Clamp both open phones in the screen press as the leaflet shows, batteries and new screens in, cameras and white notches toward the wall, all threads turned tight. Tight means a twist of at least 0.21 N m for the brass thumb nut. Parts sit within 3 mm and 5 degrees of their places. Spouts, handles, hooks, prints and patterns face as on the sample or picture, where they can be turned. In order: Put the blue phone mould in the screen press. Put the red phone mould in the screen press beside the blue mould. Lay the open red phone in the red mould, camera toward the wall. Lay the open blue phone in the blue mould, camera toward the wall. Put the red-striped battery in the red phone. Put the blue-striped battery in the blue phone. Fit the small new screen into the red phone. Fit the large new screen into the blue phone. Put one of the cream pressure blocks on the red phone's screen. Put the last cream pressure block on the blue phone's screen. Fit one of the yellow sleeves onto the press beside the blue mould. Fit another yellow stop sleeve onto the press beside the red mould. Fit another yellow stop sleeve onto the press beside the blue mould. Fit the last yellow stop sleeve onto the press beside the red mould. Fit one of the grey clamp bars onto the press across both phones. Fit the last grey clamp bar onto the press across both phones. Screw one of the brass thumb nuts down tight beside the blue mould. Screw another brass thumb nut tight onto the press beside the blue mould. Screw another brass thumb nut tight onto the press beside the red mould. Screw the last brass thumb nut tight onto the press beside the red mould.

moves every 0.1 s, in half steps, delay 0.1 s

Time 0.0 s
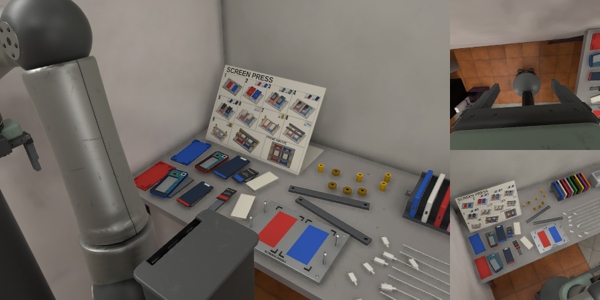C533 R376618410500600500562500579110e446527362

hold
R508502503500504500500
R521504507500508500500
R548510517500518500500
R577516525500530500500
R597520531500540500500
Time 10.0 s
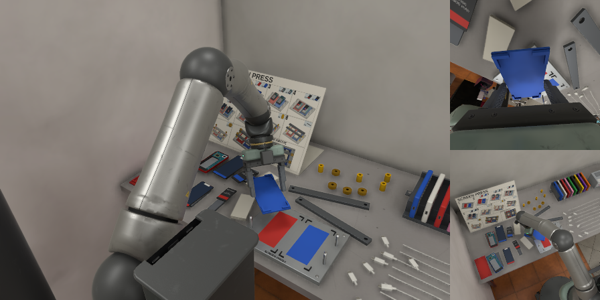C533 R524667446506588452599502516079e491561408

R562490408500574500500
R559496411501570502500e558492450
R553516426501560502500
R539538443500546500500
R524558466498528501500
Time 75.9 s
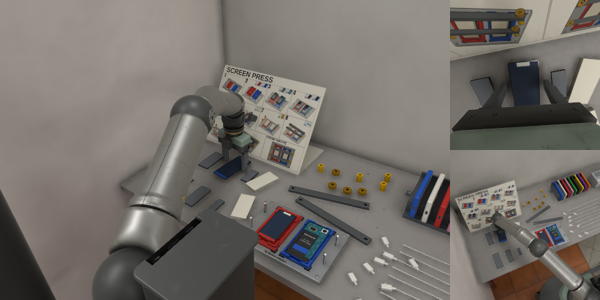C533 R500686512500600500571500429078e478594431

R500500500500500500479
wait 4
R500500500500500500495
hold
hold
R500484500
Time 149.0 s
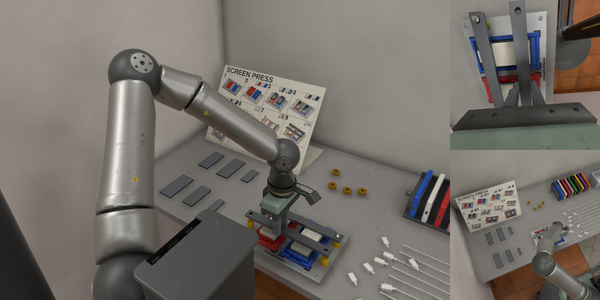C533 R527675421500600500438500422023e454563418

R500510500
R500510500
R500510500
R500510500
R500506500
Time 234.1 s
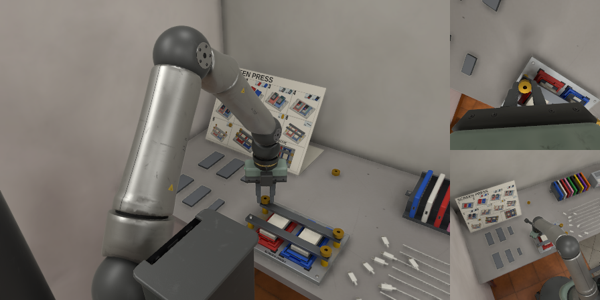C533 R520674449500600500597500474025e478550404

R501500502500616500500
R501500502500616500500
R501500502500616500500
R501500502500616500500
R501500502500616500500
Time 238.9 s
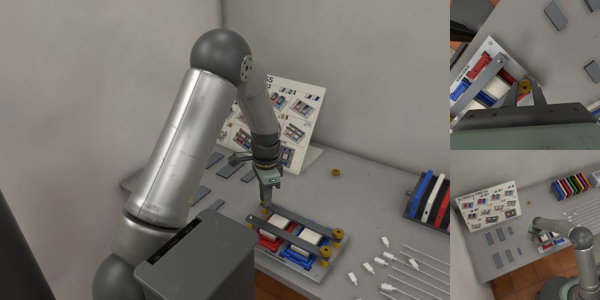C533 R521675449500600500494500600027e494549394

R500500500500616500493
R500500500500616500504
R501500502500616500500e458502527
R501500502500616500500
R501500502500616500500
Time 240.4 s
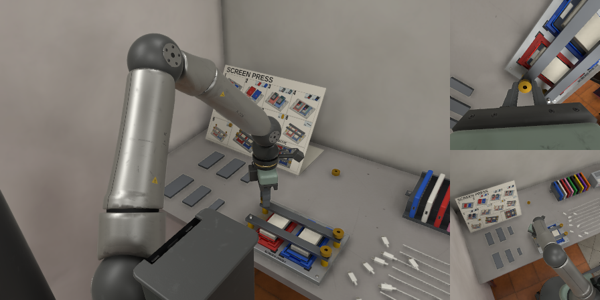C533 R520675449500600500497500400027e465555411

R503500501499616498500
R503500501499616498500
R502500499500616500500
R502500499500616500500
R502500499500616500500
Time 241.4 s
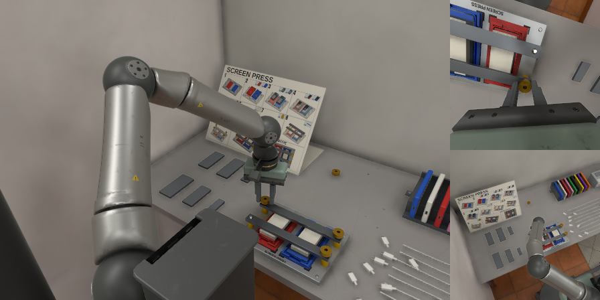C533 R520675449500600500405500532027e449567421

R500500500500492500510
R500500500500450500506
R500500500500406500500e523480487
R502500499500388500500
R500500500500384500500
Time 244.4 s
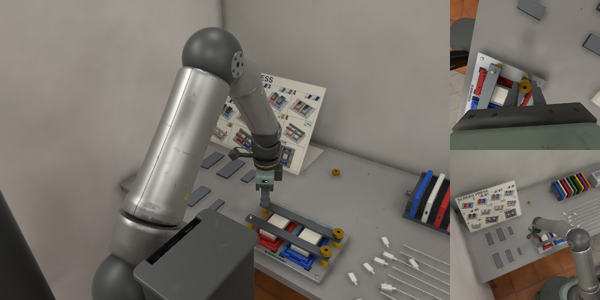C533 R521675449500600500527500596025e492549396

R500500500500616500500
R501500502500616500500
R501500502500616500500
R501500502500616500500
R501500502500616500500
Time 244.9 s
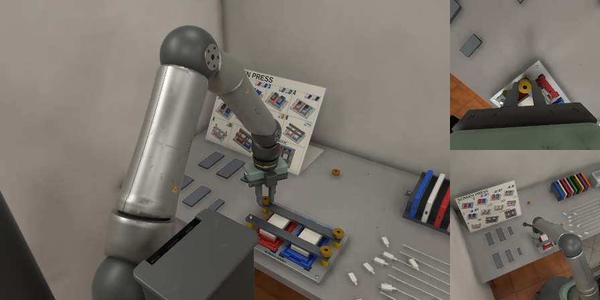C533 R520675449500600500598500518025e482550401

R501500502500616500500e458512527
R501500502500616500500
R501500502500616500500
R501500502500616500500
R501500502500616500500
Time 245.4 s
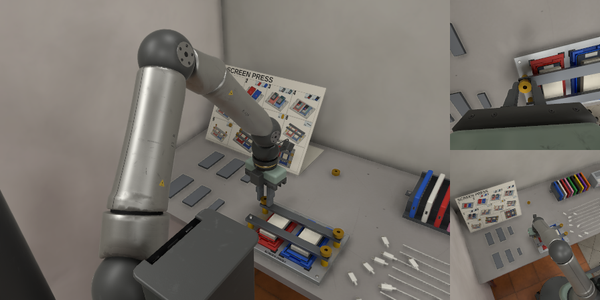C533 R520675449500600500560500420025e471552408

R503500501500616500500
R503500501500616500500
R503500501500616500500
R503500501500616500500
R503500501500616500500
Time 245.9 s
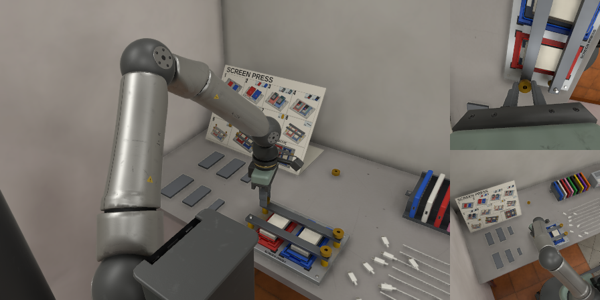C533 R520675449500600500454500411025e461558414

R503500501500616500500
R502500499500616500500
R502500499499616498500
R502500499499608498500
R500500500500566500500
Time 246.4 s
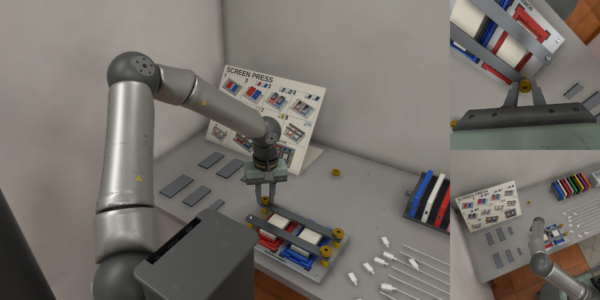C533 R520675449500600500400500503025e452566420

R500500500500522500500
hold
hold
R500500500500452500510
R500500500500404500508e521480488
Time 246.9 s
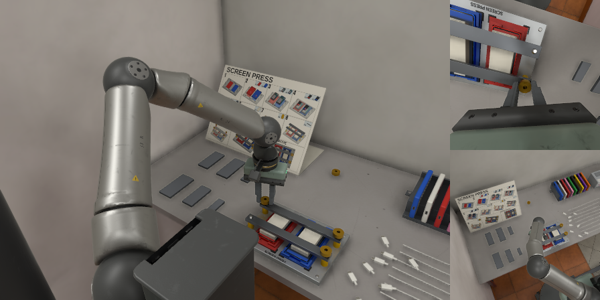C533 R520675449500600500405500532025e449568421

R502500499500390500500
R500500500500390500500
R500500500500388500500
R500500500500388500500
R500500500500390500500
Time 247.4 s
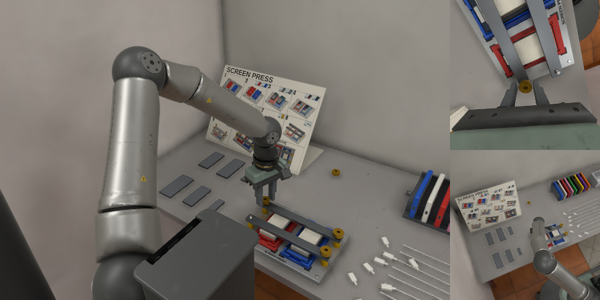C533 R521675449500600500422500437033e457561417

R500500500500390500500
R500500500500388500500
R500500500500388500500
R500500500500390500500
R500500500500390500500
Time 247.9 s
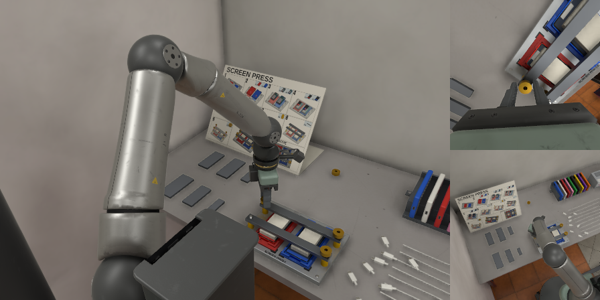C533 R521675449500600500518500402033e467555411

R499500498500388500500
R500500500500388500500
R500500500500390500500
R500500500500390500500
R499500498500390500500
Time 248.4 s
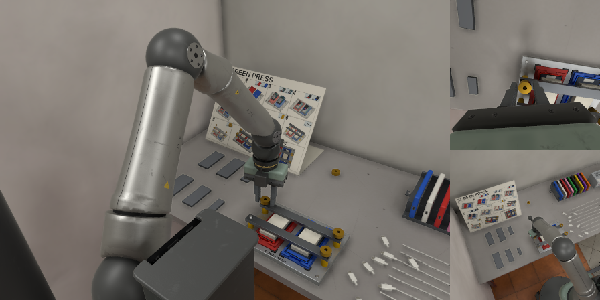C533 R521675449500600500595500468033e477551405

R500500500500390500500
R500500500500390500500
R500500500500388500500
R500500500500388500500
R500500500500390500500
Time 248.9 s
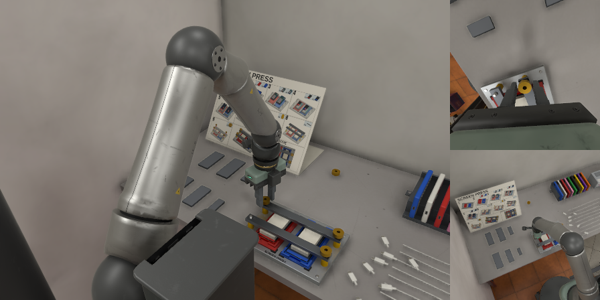C533 R520675449500600500573500568033e487549399

R500500500500390500500
R500500500500390500500
R500500500500390500500
R500500500500388500500
R500500500500388500500
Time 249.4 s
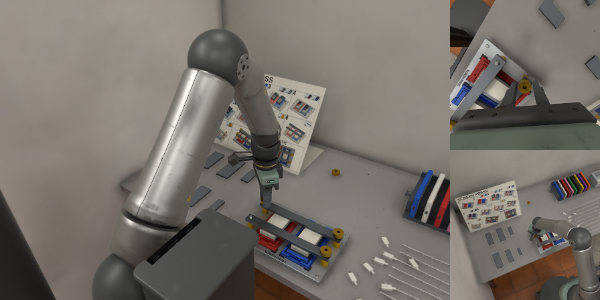C533 R520675449500600500476500597033e496550393

R500500500500398500487
R500500500500438500500
R500500500501478502500
hold
R500500500500502500493
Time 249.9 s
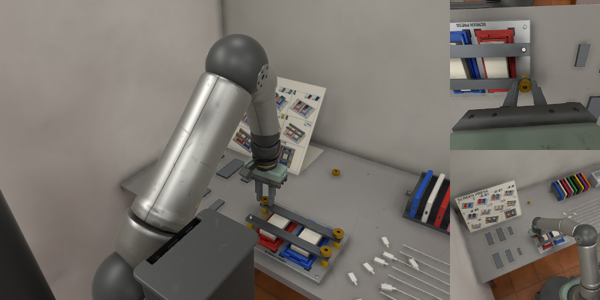C533 R521675449500600500418500557027e503551389

R500500500500502500504
hold
hold
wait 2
R499500498500548500500
R499500498500596500500
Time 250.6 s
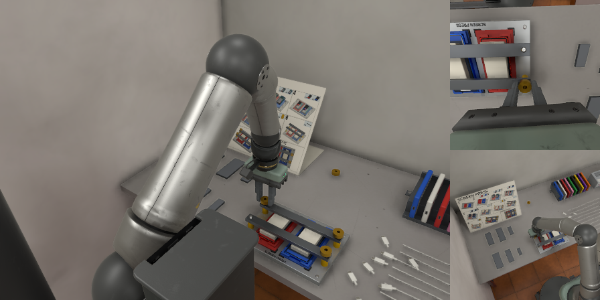C533 R521675449500600500421500561027e503551389

R499500498500612500500
R500500500500614500500
R500500500498614501500
R500500500498612501500
R498500501500612500500
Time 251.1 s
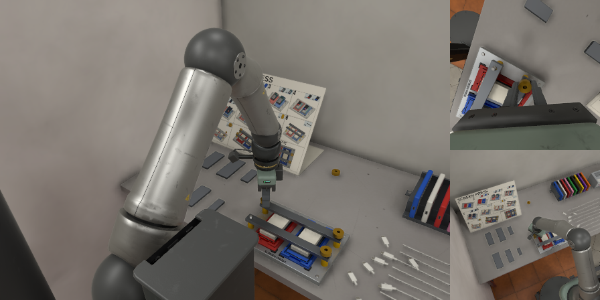C533 R521675449500600500516500599027e494549395

R498500501499612498500
R498500501500612500500
R499500503500614500500
R501500502500612500500e459506526
R501500502500612500500
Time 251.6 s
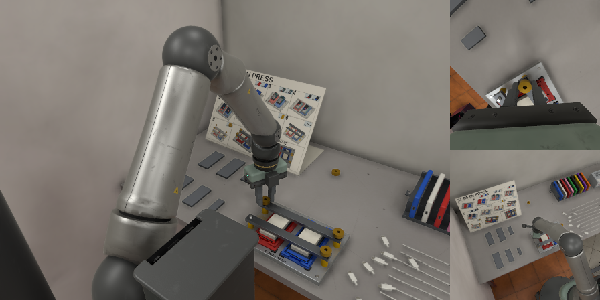C533 R520675449500600500595500531026e484550400

R500500500500612500504
R500500500500612500500
R500500500500612500500
R500500500500612500500
R500500500500612500500
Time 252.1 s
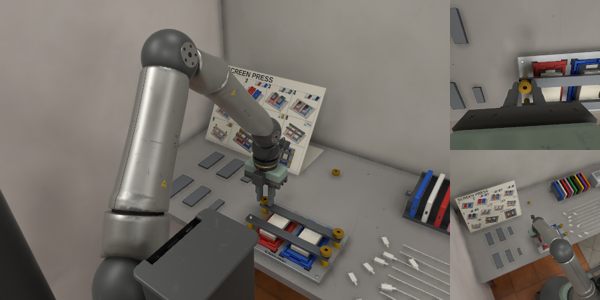C533 R520675449500600500573500431025e474552407

R500500500500614500500
R500500500500614500500
R500500500500612500500
R500500500500612500500
R501502502500614500500
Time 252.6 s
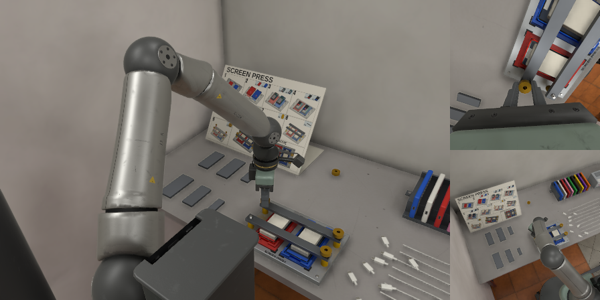C533 R520675449500600500464500407026e462557414

R501502502500616500500
R501502502500608500500
R501502502500566500500
R503500501499522498504
R502500499499504498504
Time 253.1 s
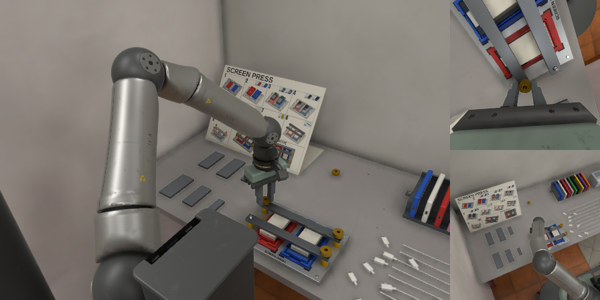C533 R520675449499600500411500455026e456562418

hold
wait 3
R502500499500538500500
R502500499500570500500
R501500502502552499500
R501502502502520499500
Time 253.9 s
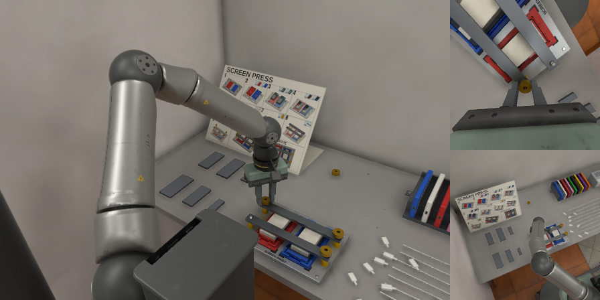C533 R520675449500600500402500480027e453564419

R502502499500506500500
R502502499500502500504
R502502499499502498510
R502502499499502498508
R498498501500500500500
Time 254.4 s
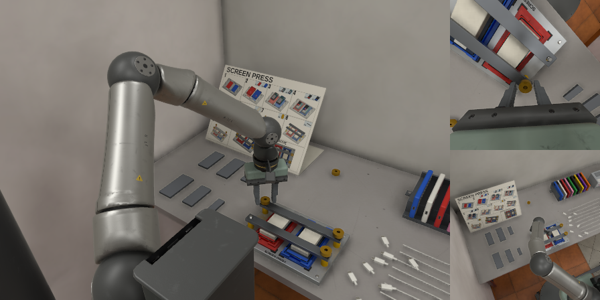C533 R521676449500600500401500489037e453565419

R500484500
R504468503500496500500
R514462511497482499500
R530464521496466500500
R552484535493444499500
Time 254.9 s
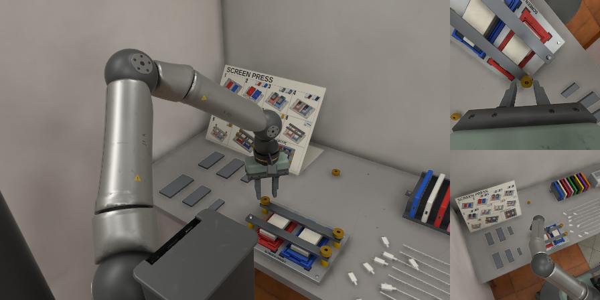C533 R522670450501600499401501483035e453563418

R571504546491424495507e553540528
R581514552490416494500e560548529
R581516554491412491500
R585516557493412490500
R584516559495412489500
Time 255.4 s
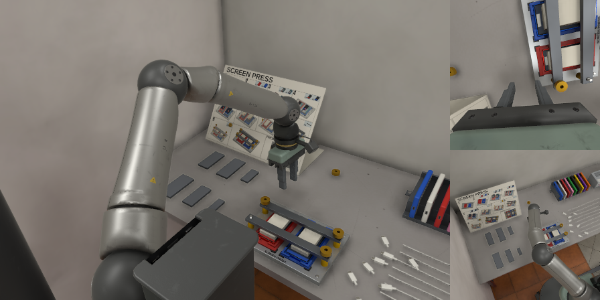C533 R541670463508599494436500423042e467572423

R584516559497412488500
R584514559499410489500
R584516559501410488500
R583514562505412487500
R579514562506414488500
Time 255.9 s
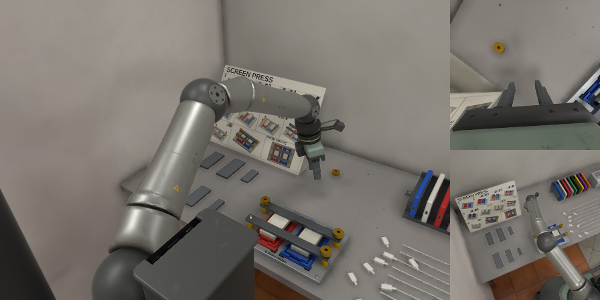C533 R565674479520598503516499401042e487583424

R574514557506418490500
R561516548507432492500
R545518538506450495500
R525522524505470497500
R509524509
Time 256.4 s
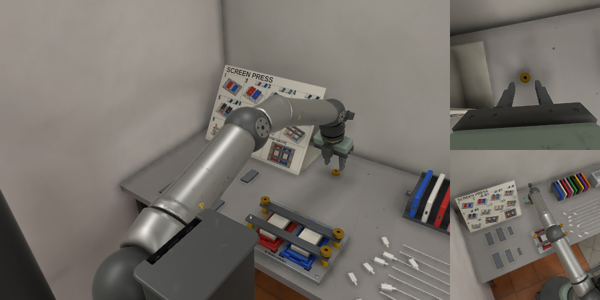C533 R582678493520596522575500434042e508599419

R500514504502498499500
hold
hold
hold
hold
R500512500
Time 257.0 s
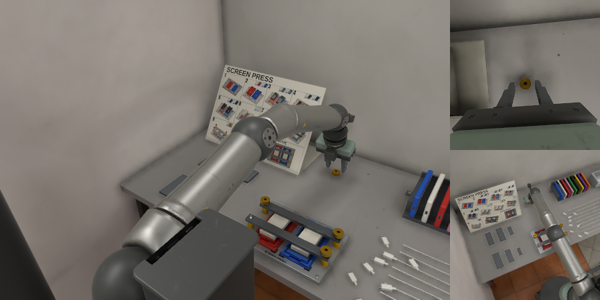C533 R584682495519595524579500438042e510603419

R501522502
R503526501
R503520501
R500512500
hold
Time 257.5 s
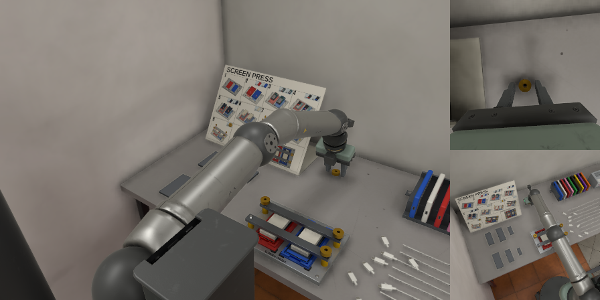C533 R584687495519595524578500438042e511607419

hold
R501500502500498500479
hold
hold
hold
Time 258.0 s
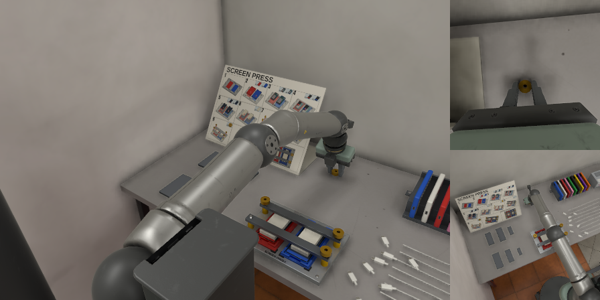C533 R584687495519595524579500439026e512607419

hold
R499500498500500500495
hold
R500500500
hold
R500498500
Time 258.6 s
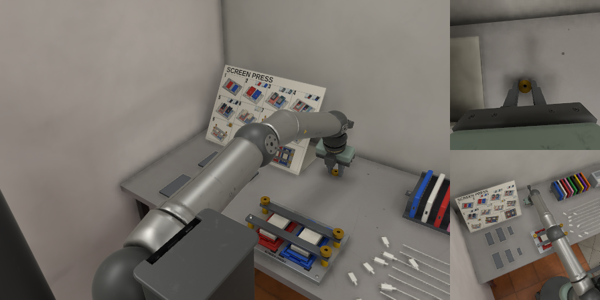C533 R584687495519595524579500439025e511607419

R500486500
R497468499500498500500
R486452489500486500500
R469446477500472500500
R446456462500450500500
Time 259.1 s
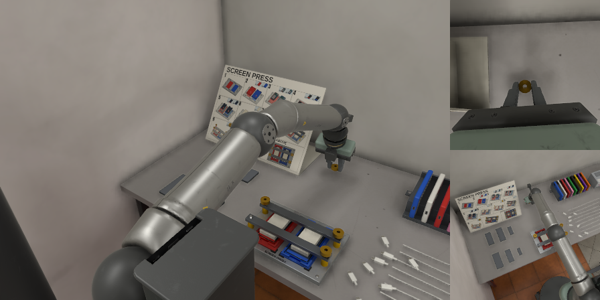C533 R582679493517595526583500445025e510600418

R425474445498430501500e485388460
R411482434498418501500e495398449
R404484431499412503500e504412440
R406486430499410503500
R405486428498412501500
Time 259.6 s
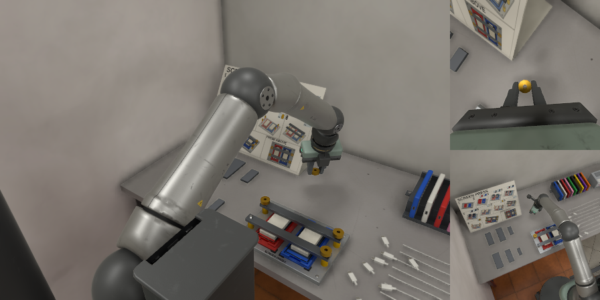C533 R557672475493595530598500522025e508567403

R407486427498412501500
R408484424498410501500
R408486424499410503500
R408486424499412503500
R412486423498412501500
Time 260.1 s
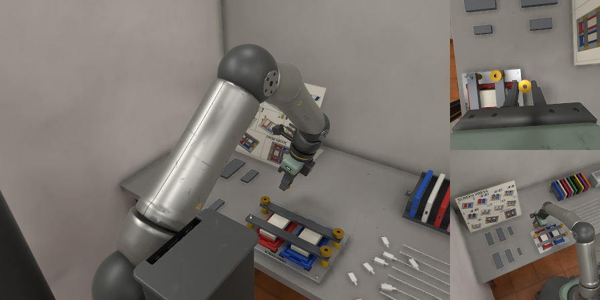C533 R533668457474595517555500583025e507556392

R414484424498412501500
R422486431498420501500
R433492439498432501500
R451510455500450500500
R468526471500466500500
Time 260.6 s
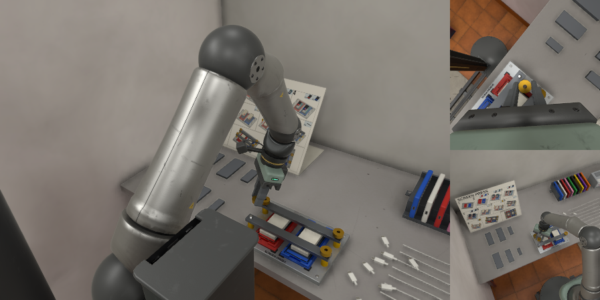C533 R512665438470595495485500599025e501546384

R485532487498482501500
R496526495
R500514500
R500504500
hold
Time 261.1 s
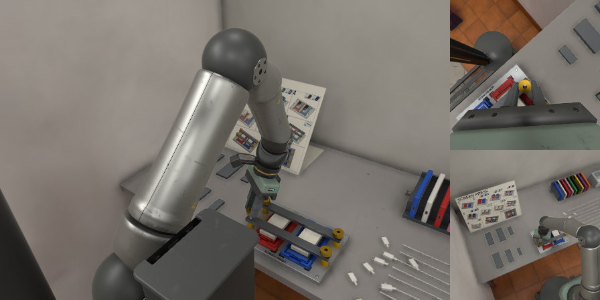C533 R509672435470595491473501596025e502548386

hold
R500502500
R500504500
R500506500
R500506500
R500508500
R500508500
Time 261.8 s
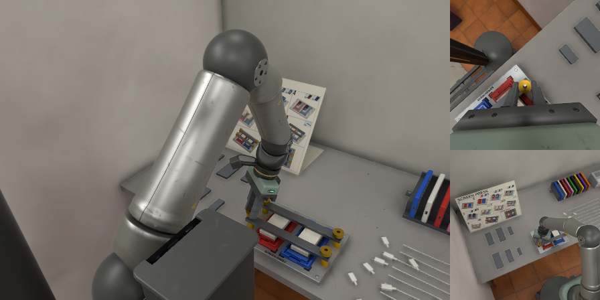C533 R509673435470595491474501596025e502548386

hold
hold
R500500500
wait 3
R500500500500500500514
hold
hold
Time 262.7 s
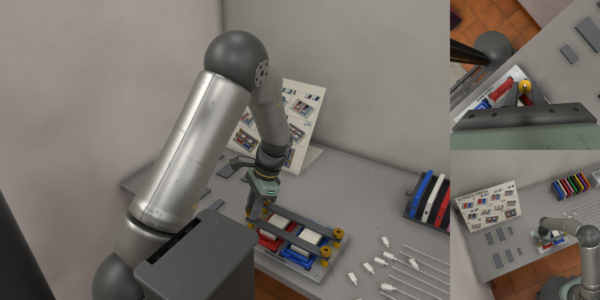C533 R509673435470595491474501596031e502549387

hold
R500500500503490496500
R502502499506464486500
R502504499509444478500
R501502502514438478500
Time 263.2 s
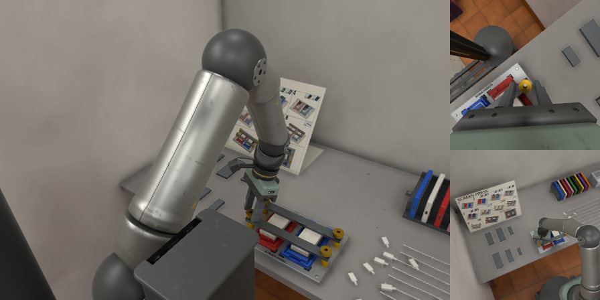C533 R509674435476597490462500592039e501548387

R503500501516438479500
R502500499519438480500
R500500500517448485500e498486477
R500500500510472493500
R500500500504492498481
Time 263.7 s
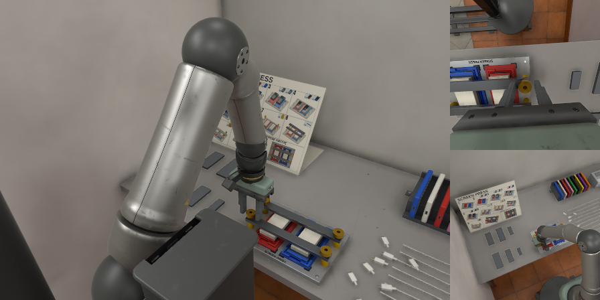C533 R509674435499600499418500557039e495543384

hold
R500500500
hold
hold
hold
R502500499500550500500
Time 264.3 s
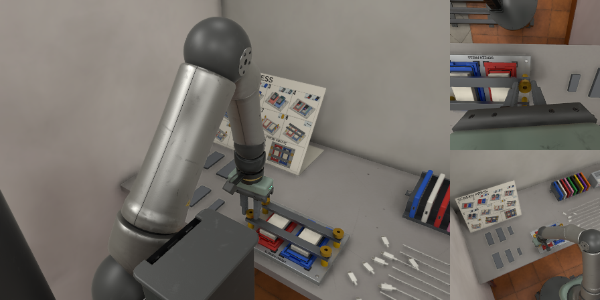C533 R509674435500600500416500554025e496543383

R502502499500600500500
R500502500498616501500
R500502500498618501500
R500502500500616500500
R502502499499616498500
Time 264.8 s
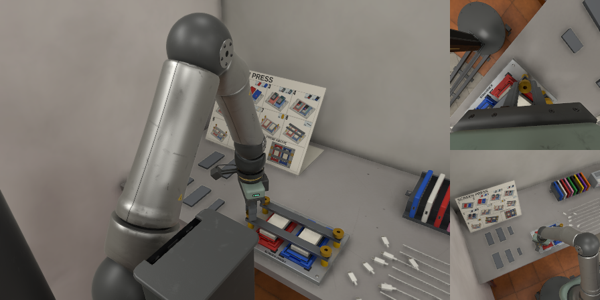C533 R509674435500600500493500600025e489542387

R502502499498616501500
R500502500500616500500
R500502500500616500500
R500502500498616501500
R502502499498616501500
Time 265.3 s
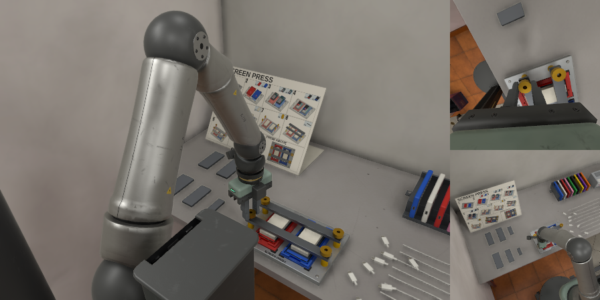C533 R509674435500600500587500550025e480542392

R502502499500616500500
R502502499500616500500
R500502500500616500500
R502502499500616500500
R502502499500616500500
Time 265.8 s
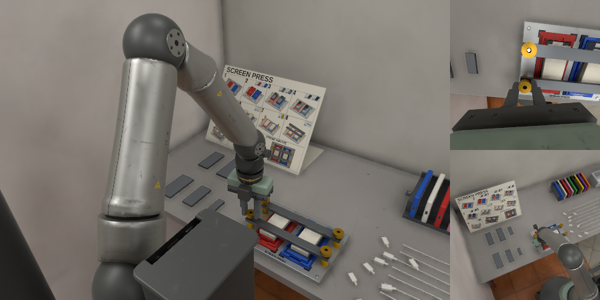C533 R509674435500600500583500444025e470543397

R502502499500616500500
R502502499500616500500
R502502499500616500500
R502502499500616500500
R502502499500616500500
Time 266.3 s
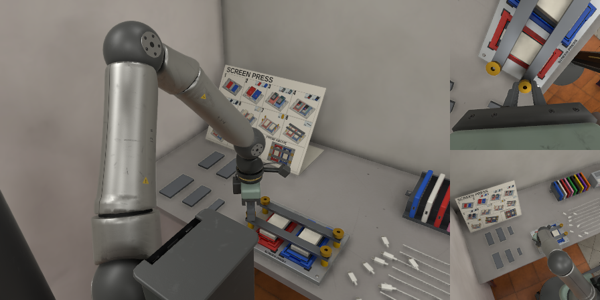C533 R509674435500600500486500401025e459547403

R502502499500616500500
R502502499500616500500
R502500499500618500500
R502500499500616500500
R502500499500608500500
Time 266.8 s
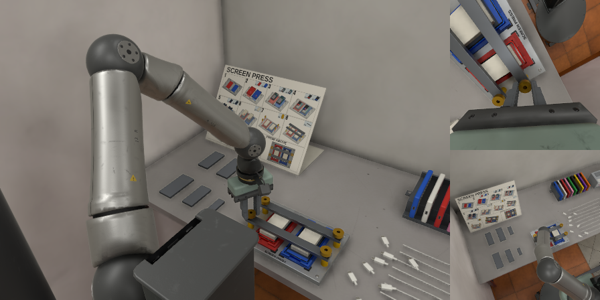C533 R509674435500600500405500469025e448554410

R502500499500568500500
hold
hold
hold
R502500499500452500510
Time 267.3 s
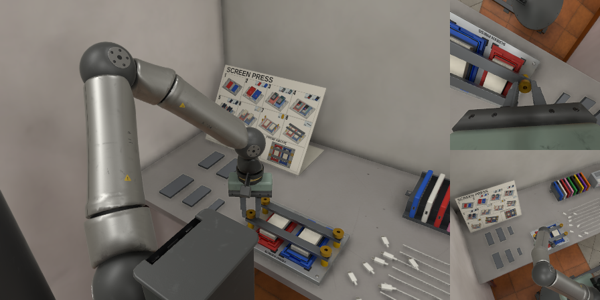C533 R509674435500600500400500510025e444558413

R502500499500404500508
R502500499500388500500
R498500501500388500500
R498500501500388500500
R500500500500388500500
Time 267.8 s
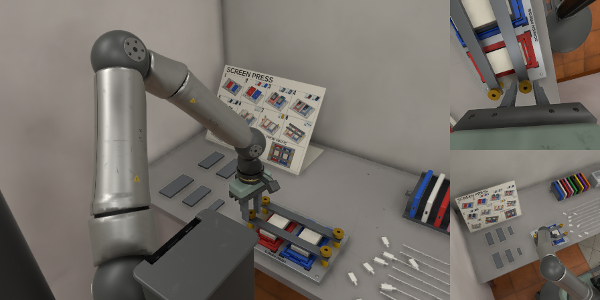C533 R509674435500600500430500428033e452552408

R500500500500388500500
R500500500500388500500
R500500500500388500500
R500500500500388500500
R500500500500390500500
